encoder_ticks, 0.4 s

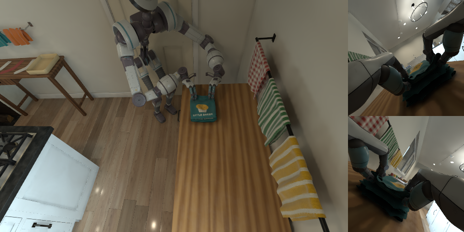R joints 62 22 -77 117 -45 -110 82, 635 -8 843, 63 -30 -71, 64 -31 70, 3, tips 20 46 153, 30 70 154, 6 71 155. L joints 50 45 -37 103 112 -23 -64, 723 94 845, 40 -59 -70, -39 59 -71, 2, tips 23 -45 153, 30 -68 155, 6 -67 153. Torso joints 435. Base. Camera 1330 -617 1886, -52 29 -81, 62 78 -12
2757,2300,1168,3378,1532,795,2979,3,20,46,153,30,70,154,6,71,155,2612,2564,1624,3221,3322,1782,1318,2,23,-45,153,30,-68,155,6,-67,153,435,0,0,2048

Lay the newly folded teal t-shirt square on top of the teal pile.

2728,2294,1209,3380,1513,823,2949,14,22,40,154,30,76,155,6,76,155,2625,2566,1613,3223,3313,1787,1335,14,21,-40,154,30,-77,155,6,-76,155,435,0,0,2048
